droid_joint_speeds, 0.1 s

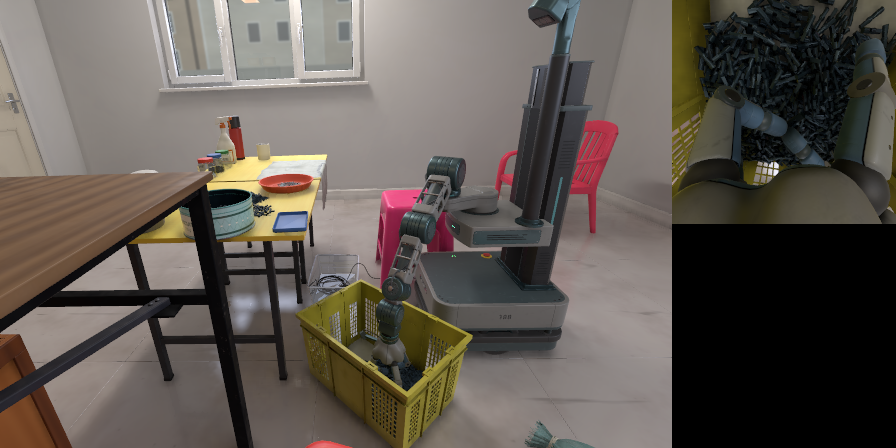R joints -23 -32 114 35 0 31 -140, 449 393 86, 0 0 -100, -97 -24 0, 0, tips 0 -8 127, 111 0 148, 0 10 128, -112 0 147. Torso joints 202. Camera 572 1282 997, 4 -93 -36, -100 -3 -3

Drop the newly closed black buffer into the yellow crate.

[0.02, -0.03, -0.04, 0.06, 0.00, -0.02, 0.01, 1.00, 0.000, 0.000, 0.000, 0.000, 0.000, 0.000, 0.000, 0.000, 0.000, 0.000, 0.000, 0.000, -0.100]
